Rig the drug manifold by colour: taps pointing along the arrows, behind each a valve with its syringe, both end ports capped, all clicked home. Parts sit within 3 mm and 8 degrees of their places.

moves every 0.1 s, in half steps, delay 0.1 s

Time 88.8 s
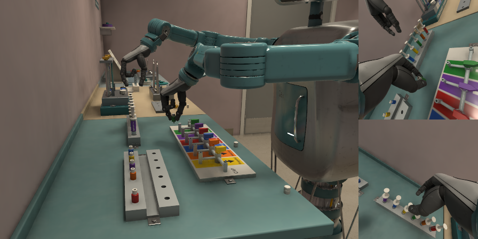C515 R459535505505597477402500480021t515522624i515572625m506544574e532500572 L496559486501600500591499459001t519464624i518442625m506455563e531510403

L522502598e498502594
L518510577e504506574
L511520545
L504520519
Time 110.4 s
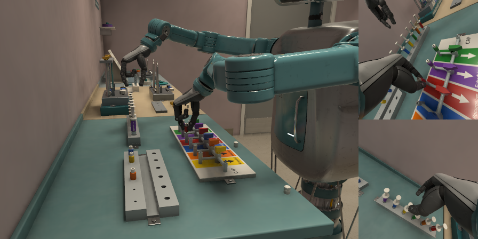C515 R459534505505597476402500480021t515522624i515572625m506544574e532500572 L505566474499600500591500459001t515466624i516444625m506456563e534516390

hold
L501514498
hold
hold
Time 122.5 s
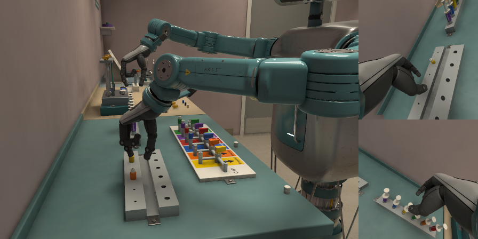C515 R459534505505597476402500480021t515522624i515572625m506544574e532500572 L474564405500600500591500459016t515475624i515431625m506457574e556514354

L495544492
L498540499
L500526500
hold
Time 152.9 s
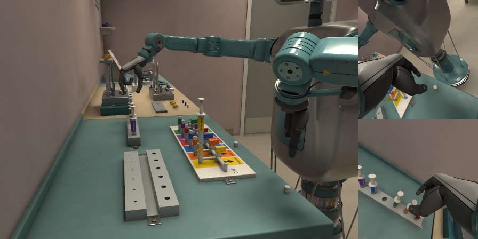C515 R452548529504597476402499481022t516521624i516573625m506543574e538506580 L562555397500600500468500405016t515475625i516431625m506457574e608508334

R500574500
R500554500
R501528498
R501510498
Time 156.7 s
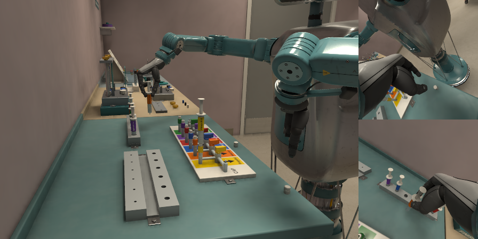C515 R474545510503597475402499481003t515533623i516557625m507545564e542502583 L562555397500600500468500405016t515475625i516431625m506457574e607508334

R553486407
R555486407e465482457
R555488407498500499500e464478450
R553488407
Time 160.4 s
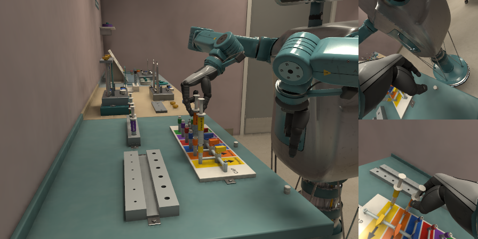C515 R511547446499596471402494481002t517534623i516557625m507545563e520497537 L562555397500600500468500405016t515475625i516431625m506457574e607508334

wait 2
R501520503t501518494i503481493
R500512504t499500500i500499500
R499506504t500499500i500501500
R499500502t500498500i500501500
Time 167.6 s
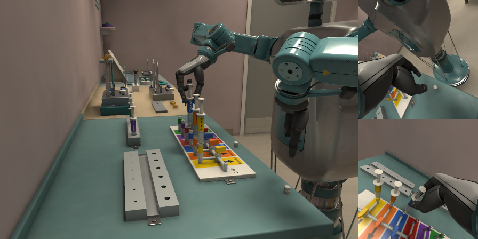C515 R507541461501596473402496481003t516534624i516558625m507545563e524493551 L562555397500600500468500405016t515475625i516431625m506457574e608508334

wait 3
R503508503499500502500
R507516505499498504500
R507516503
R504514501
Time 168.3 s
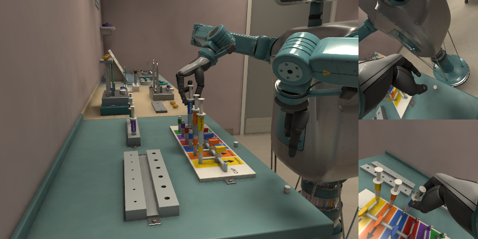C515 R508543461500596473402494480003t516534624i516558625m507545563e524494552 L562555397500600500468500405016t515475625i516431625m506457574e608508334

R500514500
R500514500
R500508500
hold
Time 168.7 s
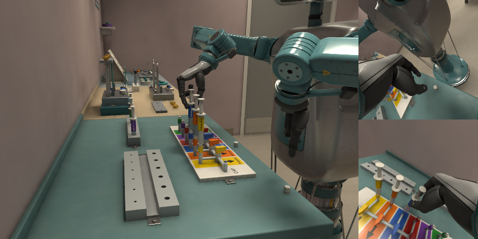C515 R508546461500596473402494480003t516534624i516558625m507545563e524496552 L562555397500600500468500405016t515475625i516431625m506457574e608508334

hold
R500506500t504533484i507468482e501494498
R500512500t504535483i507466481e500498494
R500512500
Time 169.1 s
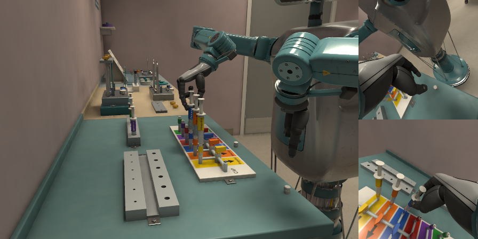C515 R508546461499596473402494480002t516534624i516558625m507545563e524495552 L562555397500600500468500405016t515475625i516431625m506457574e608508334

R502516501
R502520501
R502522501
R502524501
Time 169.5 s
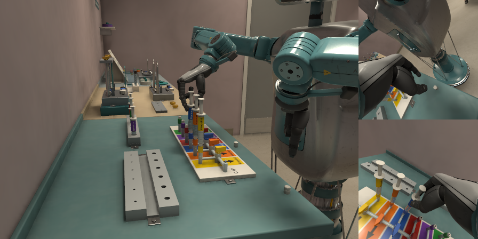C515 R509547461499596472402493480002t516535624i516558625m507545563e524496552 L562555397500600500468500405016t515475625i516431625m506457574e608508334

R501526503
R501528503
R502530501
R502530501
hold
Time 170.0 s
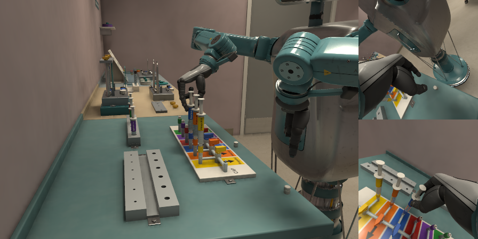C515 R508547461498596471402492480002t517535623i516558625m507545563e524496552 L562555397500600500468500405016t515475625i516431625m506457574e607508334

hold
R502522501t501518493i503481492
R502514501t499500500i500499500
R500506500t500499500i500501500
R500500500t500499500i500501500
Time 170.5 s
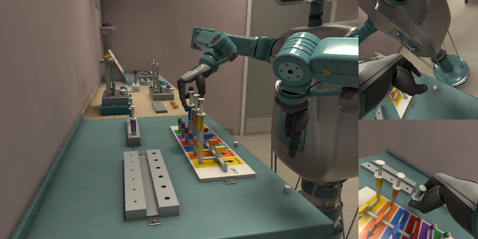C515 R509547461499596472402494480004t516533624i516560626m507545563e523496552 L562555397500600500468500405016t515475625i516431625m506457574e607508334

R500496500t500499500i500501500
R500496500t500498500i500502500
R498496499t500491500i500509499m500499504
R499496504t500488500i500512499
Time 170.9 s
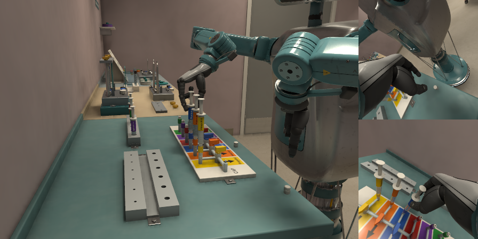C515 R508546461500596473402494480009t516530624i516563625m507545564e524496552 L562554397500600500468500405016t515475625i516431625m506457574e608508334

R495498518t499491500i499509500m499499508
R489500539m499499507
R477500566m500500506e528502566
R463498584m500500502e541502584
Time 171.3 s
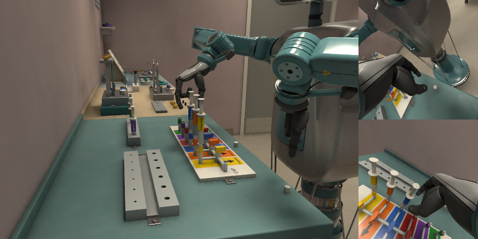C515 R506546469500596473402494480022t515521624i515573625m506543572e527496561 L562555397500600500468500405016t515475625i516431625m506457574e608508334

R448496591501502498500m500501502
R436496589
R428496588503500499500
R428496588503500499500m500500501
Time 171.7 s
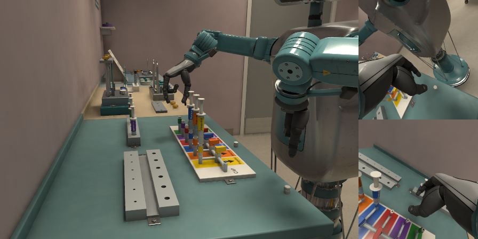C515 R493545488500596474402495481023t515521624i515573625m506544574e536498577 L562554397500600500468500405016t515475625i516431625m506457574e608508334

R429496586501500498500e537500542
R429496586501500498500e532500534
R429494586503500499500
R429494586503500499500
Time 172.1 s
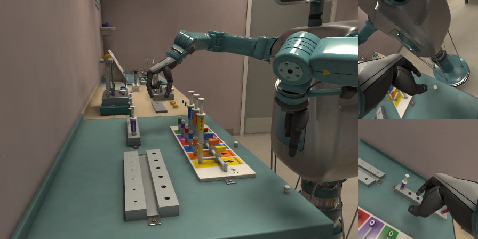C515 R478544507502597474402497481023t515521624i515573625m506543574e543499584 L562554397500600500468500405016t515475625i516431625m506457574e608508334

R429496586503500499500
R429496586
R429496586501500498500
R430496587
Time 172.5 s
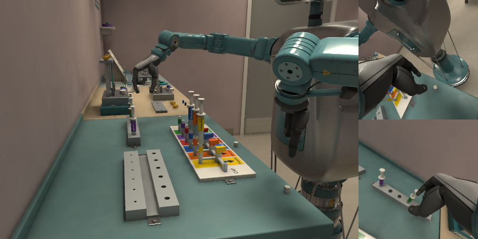C515 R463543525503597475402498481023t515521624i515573625m506543574e544501585 L562555397500600500468500405016t515475625i516431625m506457574e608508334

R433500581503500499500
R438504573e478500479
R457518552
R475534531
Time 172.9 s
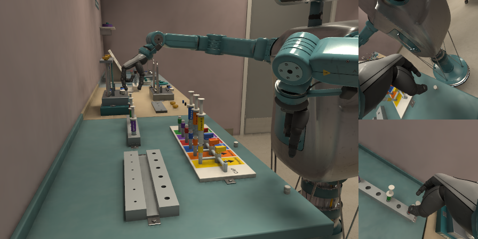C515 R451544540504597475402499480023t515521624i515573625m506543574e540502582 L562555397500600500468500405016t515475625i516431625m506457574e608508334

R490562515
R496578505
R500572500503500499500
R501552498
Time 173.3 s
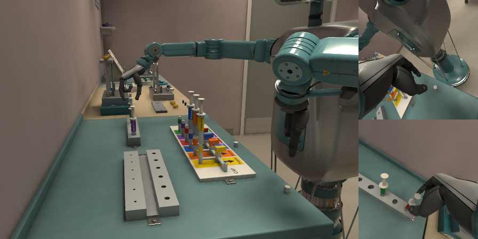C515 R449558542505597476402500481023t515521624i515573625m506543574e539508581 L562555397500600500468500405016t515475625i516431625m506457574e608508334

R501528498
R500510500
hold
hold
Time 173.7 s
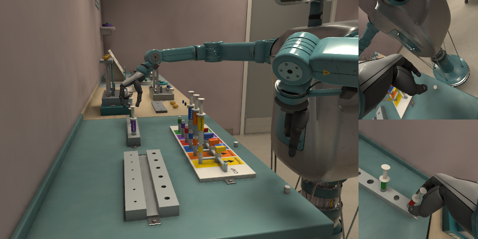C515 R449562542505597477402500481022t515521624i515573625m506543574e539510581 L562555397500600500468500405016t515475625i516431625m506457574e608508334

Rt500502501i500497500
Rt500504501i500495500
Rt500504500i500495500
Rt500505500i500494500
Rt500505500i500494500
Ri500494500
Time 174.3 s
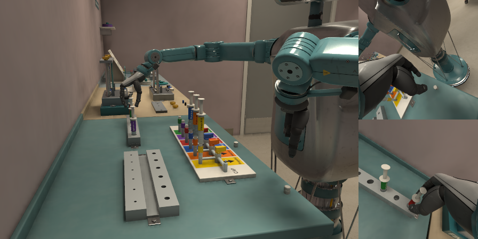C515 R449562542505597477402500481014t515526624i515566626m506543574e539510581 L562555397500600500468500405016t515475625i516431625m506457574e608508334

Rt500505500i501494500
Rt500505500i501494500
Rt500505500i501494500
Rt500503500i500498500
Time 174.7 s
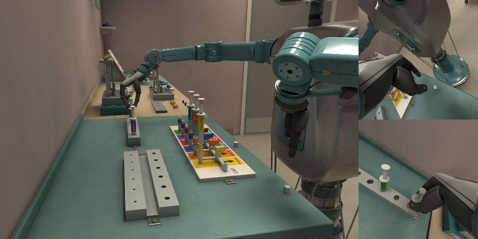C515 R449562542505597477402500481006t516531625i516560626m506543574e539510581 L562555397500600500468500405016t515475625i516431625m506457574e608508334

Rt500508498i501491497m500500499
Rt501517494i503482493m500500497
Rt502525490i504476489
Ri505476489m500500497
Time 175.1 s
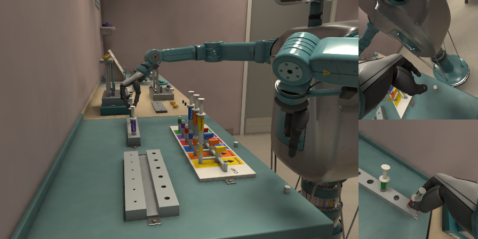C515 R449562542505597477402500481003t515533624i516558626m506544572e539510581 L562555397500600500468500405016t515475625i516431625m506457574e608508334

R500496500t503525490i504474488m500500497
R500482500m500500497
R500466500t504525490i505473488m500500497
R503452497t504526489i505473487m500500497
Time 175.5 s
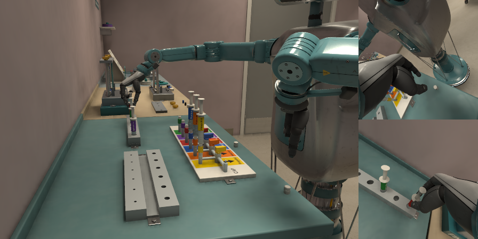C515 R449560542505597477402500481002t514534624i516558625m506544569e539508581 L562555397500600500468500405016t515475625i516431625m506457574e608508334

R510444491m500500497e505470504
R523448473m500500497
R539460453498500499500t505525490m500500497
R555474435
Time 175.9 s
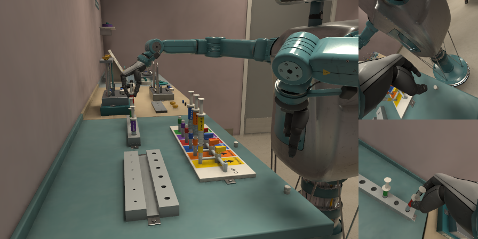C515 R453549538505597477402500481002t514534624i517558626m506544565e541503583 L562555397500600500468500405016t515475625i516431625m506457574e608508334

R563480424499500502500
R567482419m500501498
R568484417e507484505
R567486419498500499500e501480498
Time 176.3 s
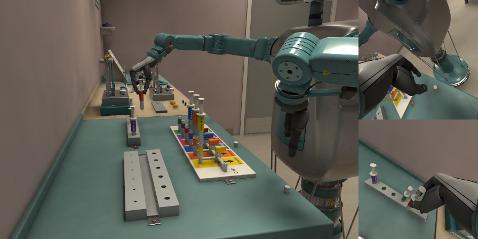C515 R466545522503597476402499481002t515534624i517558626m506545563e544500585 L562555397500600500468500405016t515475625i516431625m506457574e607508334

R567486419498500499500
R568484417497500501500
R568486417
R566486418
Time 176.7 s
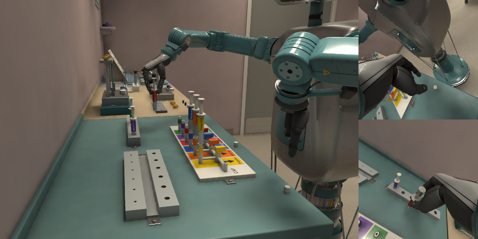C515 R481541504502597475402497481003t515534624i517558626m506545562e542497583 L562555397500600500468500405016t515475625i516431625m506457574e608508334

R567484419498500499500
R567484419497500501500e471474459
R567486421
R560494427
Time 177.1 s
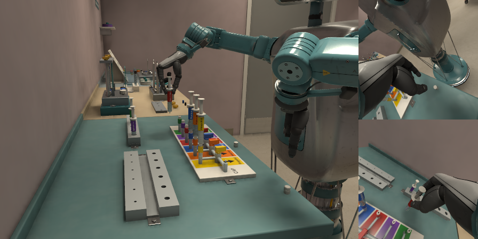C515 R495538487501597474402496481003t515534624i517558626m506545562e536492574 L562555397500600500468500405016t515475625i516431625m506457574e607508334

R552500436498500499500
R535512458
R519520479
R505516493
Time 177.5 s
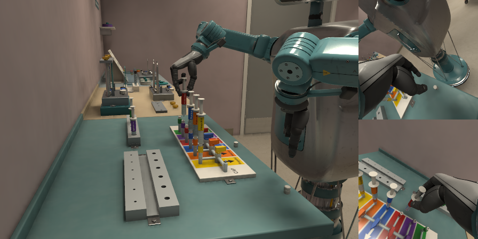C515 R504539475501596474402496481003t515534624i517558626m506545562e531492566 L562555397500600500468500405016t515475625i516431625m506457574e607508334

R501506498
hold
Rt505526490
R500502500
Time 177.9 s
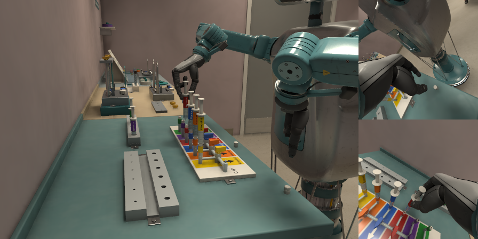C515 R505541475502596474402496481003t515534624i517558626m506545562e530492566 L562555397500600500468500405016t515475625i516431625m506457574e608508334

R506508502499500502500
R509512504
R507514505499498502500
R501514503
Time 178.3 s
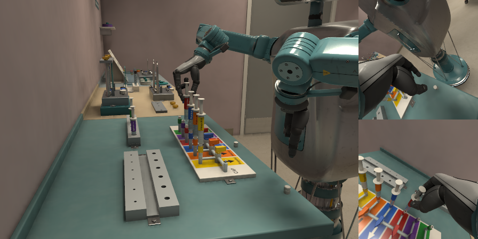C515 R506542475501596473402495481003t516534624i517558626m506545562e531494567 L562555397500600500468500405016t515475625i516431625m506457574e608508334

R500514500500500500500e499502502
R500514500e499500497
hold
hold
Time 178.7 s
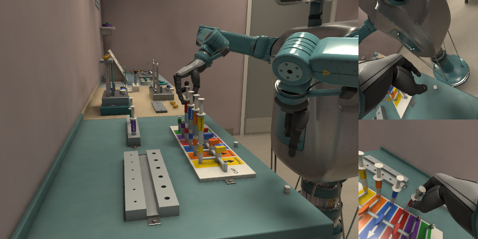C515 R506545475501596473402495481003t516534624i517558626m506545562e530494567 L562555397500600500468500405016t515475625i516431625m506457574e608508334

hold
R502506501t505530487i506469484
R502512501t506534483i507465480
R500514500t505535482
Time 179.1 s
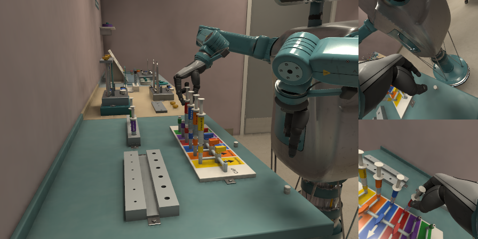C515 R506546475500596473402495481003t517534624i516558626m506545562e530495567 L562555397500600500468500405016t515475625i516431625m506457574e608508334

R500514500i508465479
R502516501t504534483i508464479
R502520501
R502522501
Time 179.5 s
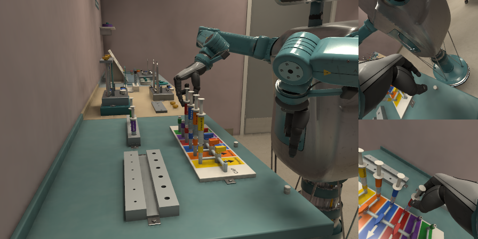C515 R506546475500596472402494481002t518535624i516557625m506545562e530495567 L562555397500600500468500405016t515475625i516431625m506457574e608508334

R502526501t502535483
R502526501
R502526501
R502528501
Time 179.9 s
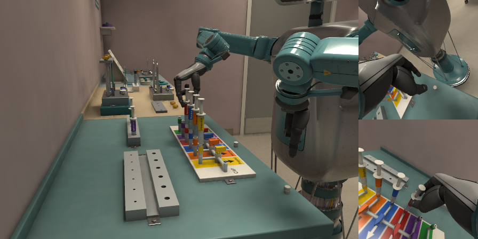C515 R506547475499596472402493481002t518535624i516557625m506545562e530496567 L562555397500600500468500405016t515475625i516431625m506457574e607508334

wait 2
R503518503t500519493i503481492
R503510503t500499500i500499500
R502504501i500501500
R500498500t500499500i500501500
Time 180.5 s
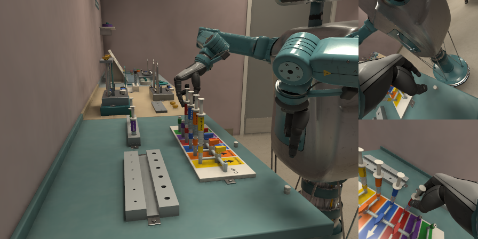C515 R506547476500596473402495481004t518533624i516559626m506545562e530496567 L562555397500600500468500405016t515475625i516431625m506457574e607508334

R500494500t500499500i500501500
Rt500498500i500501500
R500496500t499491500i500508499m500499504
R499496502t498488500i500514498
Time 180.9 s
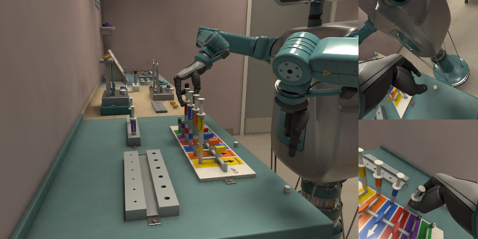C515 R506546476501596473402495481007t518531624i515562626m506545562e530495567 L562554397500600500468500405016t515475625i516431625m506457574e608508334

R496498516t498491500i500511499m500499508
R490500531t498496500i500505500
R481500544m500500506e526502538
R468498545m500500504e528500539
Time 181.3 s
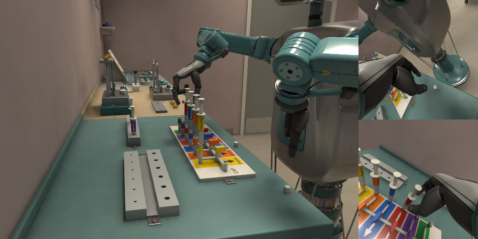C515 R505546480501596473402495481022t516521624i515573625m506543570e534496573 L562555397500600500468500405016t515475625i516431625m506457574e608508334

R446496529e514500518
R428494509501500498500m500500502
R410494494503500497500
R401492486
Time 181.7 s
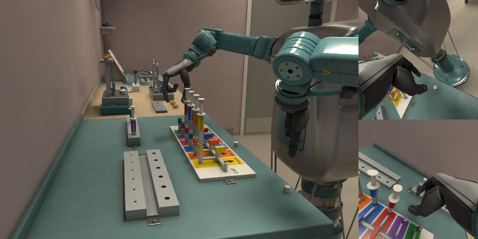C515 R492545485502596474402496481022t516521624i516573625m507543574e534496573 L562555397500600500468500405016t515475625i516431625m506457574e608508334

R398490482501500498500
R399490485501500498500e471496448
R407496486503502499500e473494447
R421506487
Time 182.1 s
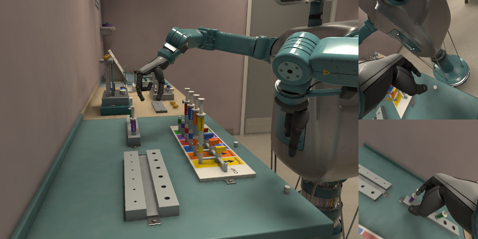C515 R471543482504597475402499480022t516521624i516573625m506543574e528495562 L562555397500600500468500405016t515475625i516431625m506457574e607508334

R448522491502500501500
R474540496500500500500
R490562498500500500500
R498576499
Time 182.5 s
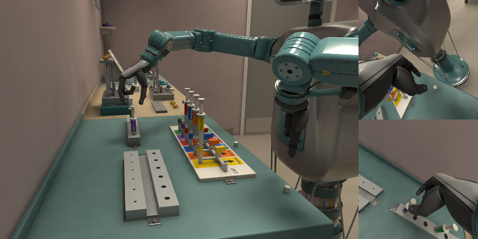C515 R461549480505597476402500481022t516521624i516573625m506543574e525500557 L562554397500600500468500405016t515475625i516431625m506457574e608508334

R500568500
R500548500
R500524500e499504497
Re499496497
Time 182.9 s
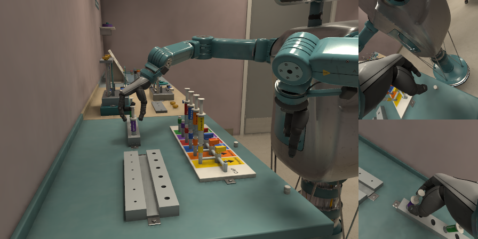C515 R461562480505597476402500481022t516521624i516573625m506543574e524505557 L562555397500600500468500405016t515475625i516431625m506457574e608508334

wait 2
Rt500502500i500499500
Rt500504500i500497500
Rt500504500
Rt500504500i500497500
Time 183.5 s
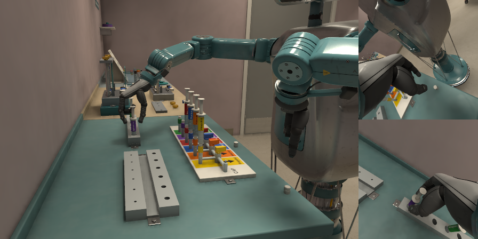C515 R461562480504597476402500481019t516524624i516571625m507543574e524504557 L562555397500600500468500405016t515475625i516431625m506457574e608508334

Rt499503500i499497500
Rt499503500i499497500
Rt500503500i500496500
Rt500503500i500496500
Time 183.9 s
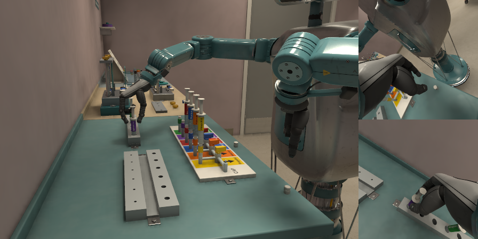C515 R461562480504597476402500481013t515528624i515568625m507543574e524504557 L562555397500600500468500405016t515475625i516431625m506457574e608508334

Rt500503500i500496500
Rt500503500i500496500
Rt500503500i500496500
Rt500503500i501496500
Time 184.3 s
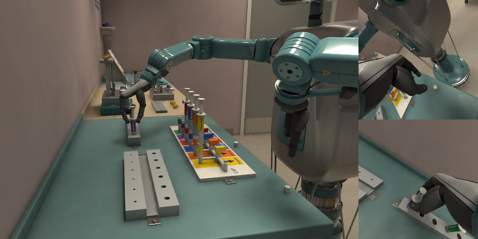C515 R461562480504597476402500481007t515531624i515563625m507543574e524504557 L562555397500600500468500405016t515475625i516431625m506457574e608508334

Rt500503500i501496500
Rt499500500i500499500
Rt501508497i501492497m500500498
Rt502517494i503483494m500500497
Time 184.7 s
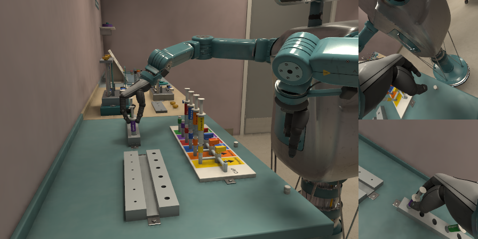C515 R461562480504597476402500481005t515532624i516561626m507543574e524504557 L562555397500600500468500405016t515475625i516431625m506457574e608508334

Rt503523491i504478491m500500497
Rm500500497
R500498500t503523491i503478490m500500497
R500482500t503523491i501477490m500500497
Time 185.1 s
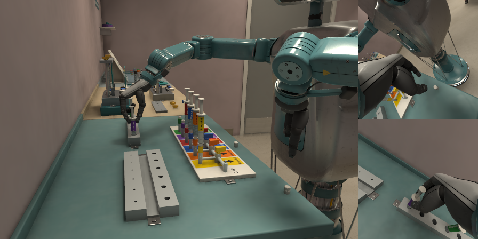C515 R461562480504597476402500481002t515535623i519559625m507544570e524504557 L562555397500600500468500405016t515475625i516431625m506457574e608508334

R500464500m500500497
R506450500t504524490i505477489m500500497
R514442503i501476488m500500497
R538444508m500500497
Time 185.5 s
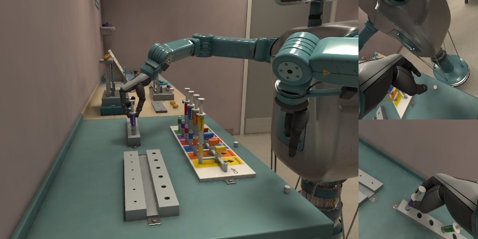C515 R462554481504597476402499481002t514535623i516559625m507544567e525500558 L562555397500600500468500405016t515475625i516431625m506457574e608508334

R563450514499500502500i505477489m500500497
R587460518e532472555
R597464522497500503500e536476557
R602468524m500501499e539480555
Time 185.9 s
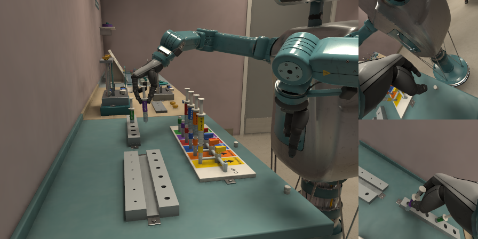C515 R476544484503597475402498481002t515535623i516559625m507544563e531495569 L562555397500600500468500405016t515475625i516431625m506457574e608508334

R601472521497500501500e537486548
R592478518e534486541
R579488517
R553506512500500500500
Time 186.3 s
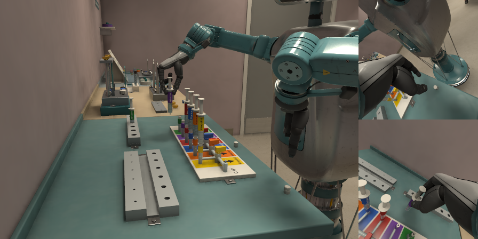C515 R496538488500596473402495481002t515535623i516559625m507545563e539492578 L562554397500600500468500405016t515475625i516431625m506457574e608507334

R526518506
R510516502
hold
hold
